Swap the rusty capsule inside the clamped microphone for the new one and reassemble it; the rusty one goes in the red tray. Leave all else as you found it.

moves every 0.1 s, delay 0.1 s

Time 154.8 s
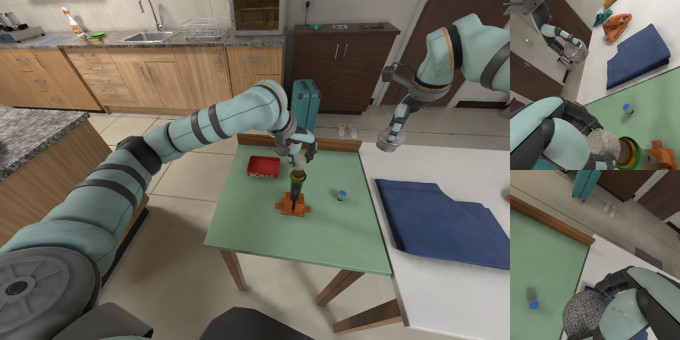C547 R583577350476591467552541575050t514507605i519570605m503570605e592527272 L524584342500600500409500458029t513481604i518440605m503439605e433564326

L470501527e479506494
R499499499 L472523525
L479539518
L485547514
L487549512
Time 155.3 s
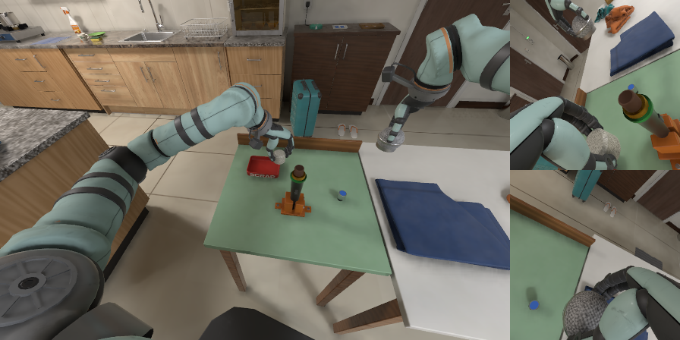C547 R583578350477591467552541575050t514507605i519570605m503570605e593527272 L512599354500600499409500458029t513481604i518440605m503439605e424573321

L488549510
L488549510
L489550509
L490549508
L494543504
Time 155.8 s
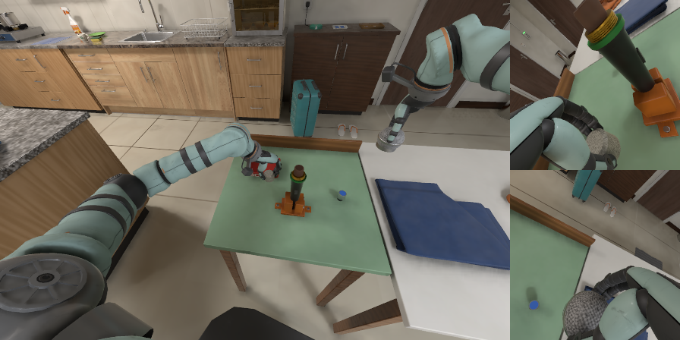C547 R583578350477591467552541575050t514507605i519570605m503570605e592527272 L505627360500600499409500458029t513481604i518440605m503439605e421587314

L498536501
L500525499
L501515498
L500506499
L500501499
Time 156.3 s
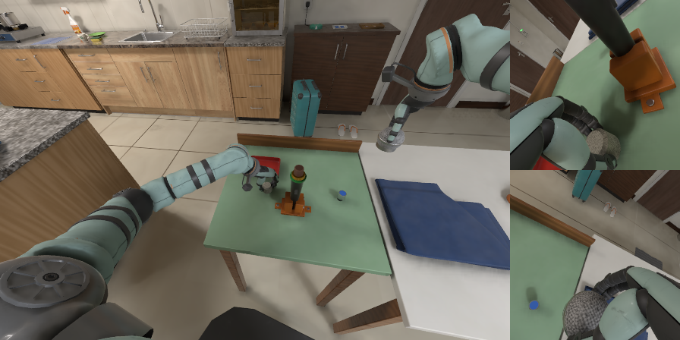C547 R583578350476591467552541575050t514507605i519570605m503570605e592527272 L504640360500600500409500458029t513481604i518440605m503439605e423593310

hold
hold
L500498499501499500500t500494499i499503500m500502500
Lt500501500i500501500m500501500
Li500499500m500499500
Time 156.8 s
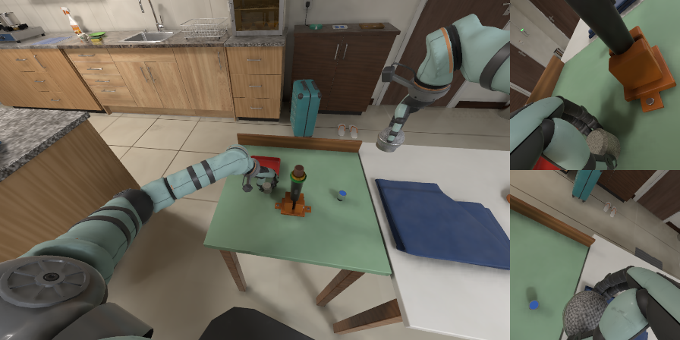C547 R583578350476591467552541575050t514507605i519570605m503570605e592527272 L505640361500600501410500457030t513481604i518439605m503439605e423593310

L500498498t500502500i500499500m500498500
L500497498t500502500i500498500m500497500
L500495499500501500500t500503500i500497500m500497500
L500489499t500507500i500493500m500494500e502499502
L500480499t500506500i500494500m500496500
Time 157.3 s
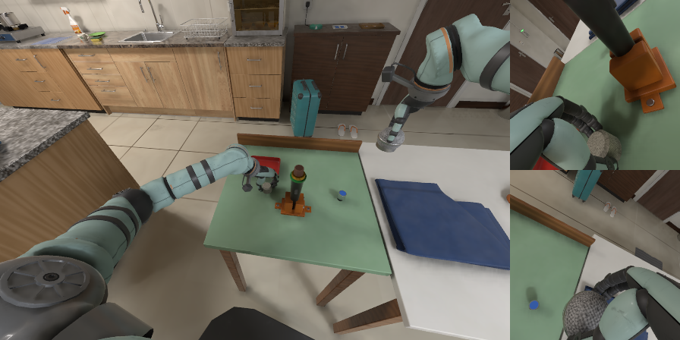C547 R583578350476591467552541575050t514507605i519570605m503570605e592527272 L504638360500600501409500458039t512486605i518436605m503434605e422593311

L502468498m500497500
L503458497
L505454494
L507452492t500496500i500503500m500503500
L508451491t501495500i500502500m500501500
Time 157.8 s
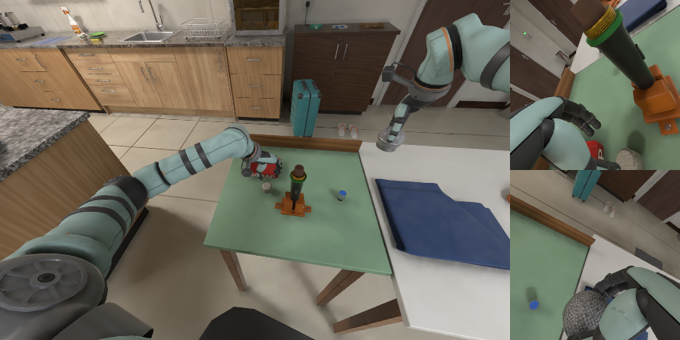C547 R583577350477591467552541575050t514507605i519570605m503570605e592527272 L507617359500600501409500458045t512489604i518432605m503432605e421583316

L510451489t501491499i499505499m500503499
L514454486t500499500i500501500m500501500
L518457483t500496500i500503500m500503500
L522460479t500503500i500500501m500501500
L525465475t500502500
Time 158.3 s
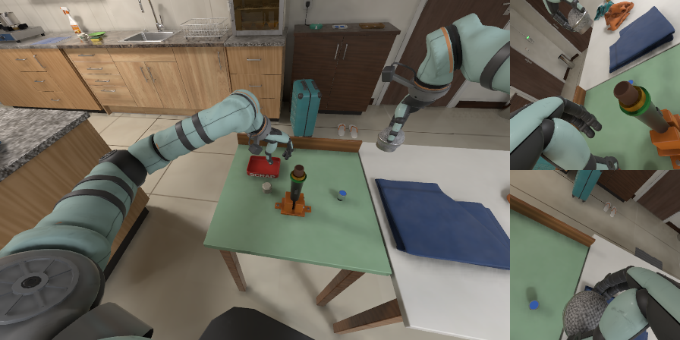C547 R583578350477591467552541575050t514507605i519570605m503570605e592527272 L515593351500600501409500458035t513483604i518436605m503435605e426570323

L526470475e524486510
L524475476e524489508
L517488483
L509500490
L503503495
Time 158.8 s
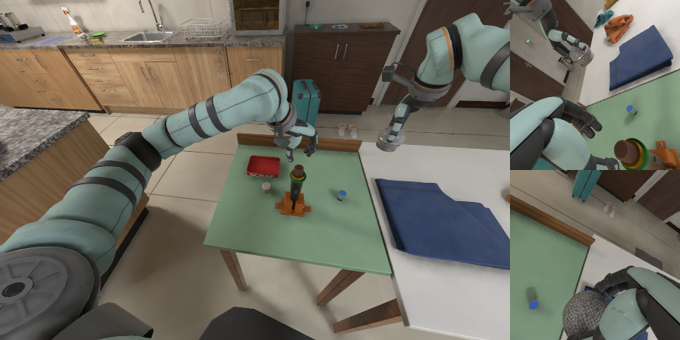C547 R583577350476591467552541575050t514507605i519570605m503570605e592527272 L525584341500600501409500458038t513486604i518435606m503435605e435565326

hold
hold
L500499499
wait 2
L500505499
L499512499
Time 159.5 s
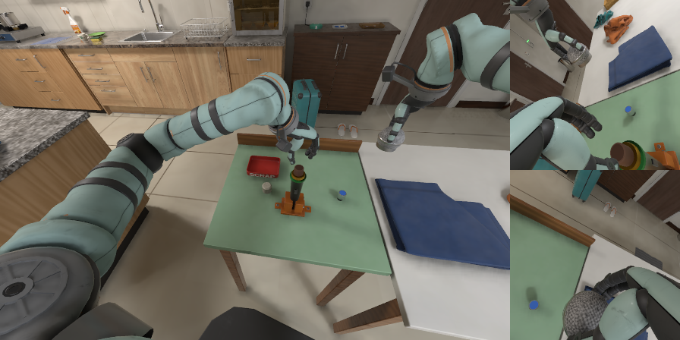C547 R583577350476591467552541575050t514507605i519570605m503570605e592527272 L526585341500600501409500458038t513486604i518435606m503435605e435566326

L499516499
L500518499t500498500i500504499m500502500
L500517499t500492500i500510499m500508500
L500512499t500488500i500512499m500511500
L499506499t500499500i500501500m500501500
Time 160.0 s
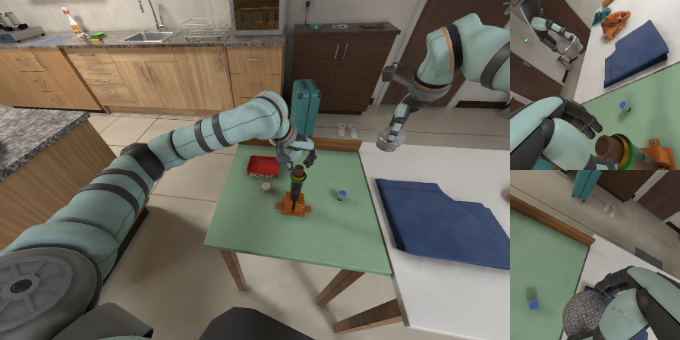C547 R583577350476591467552541575050t514507605i519570605m503570605e592527272 L526595341500600500409500458029t513482604i518442605m503440605e434572324

Lt500496499i500501500m500499500
Lt500493498i500504499m500499499
L500499499t501490497i500508498m500503499
Lt501493499i500506499
hold
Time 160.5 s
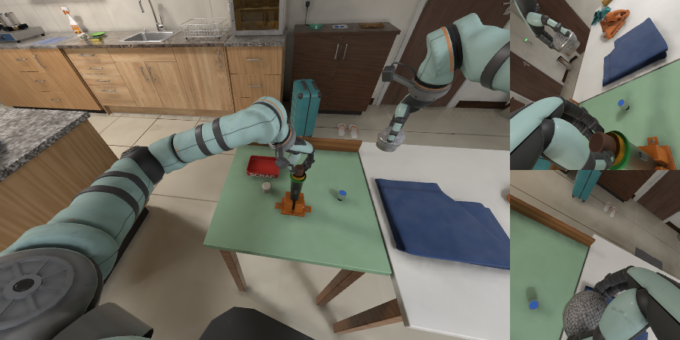C547 R583577350476591467552541575050t514507605i519570605m503570605e592527272 L526596341500600501409500458021t513477604i518444605m503443604e434572324

L500497499t500496499m500501500
L500490498i499505499
L499482499t501494499i499506499m500502500
L497476505
L493476513
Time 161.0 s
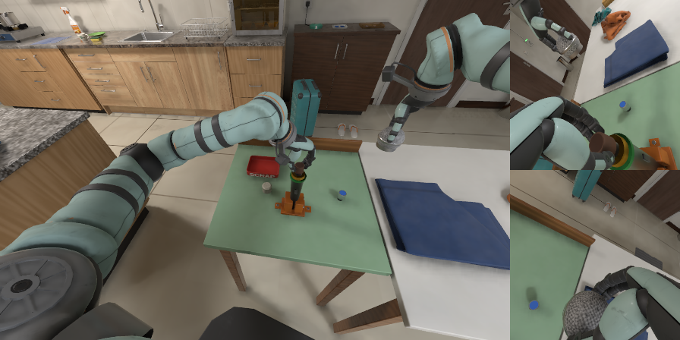C547 R583577350476591467552541575050t514507605i519570605m503570605e592527272 L525591341500600501409500458021t513477604i518444605m503443605e434568325

L488491525
L483509536
L480518540e494515495
L480521540t501492498i500506498e497516495
L481524538t501490498i500507498
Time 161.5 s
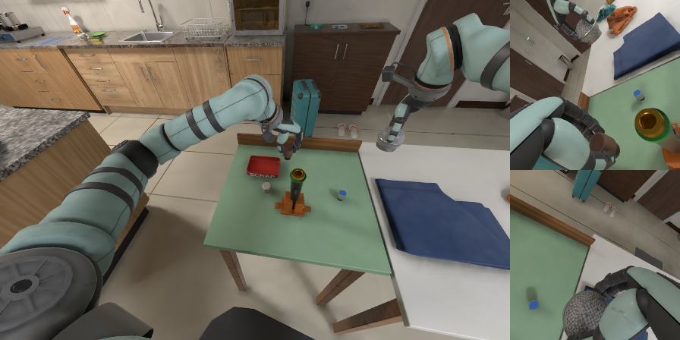C547 R583577350476591467552541575050t514507605i519570605m503570605e592527272 L517593359500600500409500458021t513477604i517444606m503444605e430571324

L482526536
L483529534t501489498i500508498m500503500
L484532533
L485534533t501490497m500503499
L486534531
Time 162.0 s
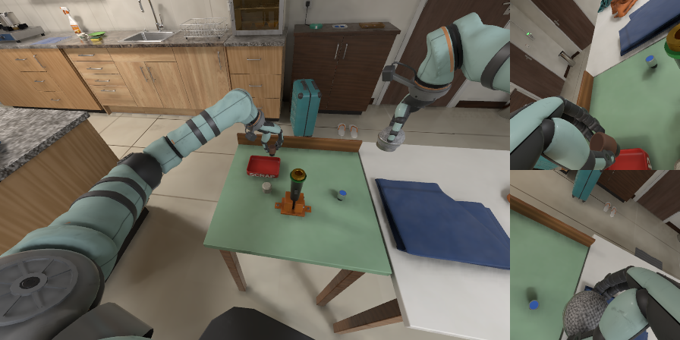C547 R583577350477591467552541575050t514507605i519570605m503570605e592527272 L507610379500600500409500458020t513477605i518444605m503444605e433577322

L488537525
L491540518
L495538509
L499532502
L500522498
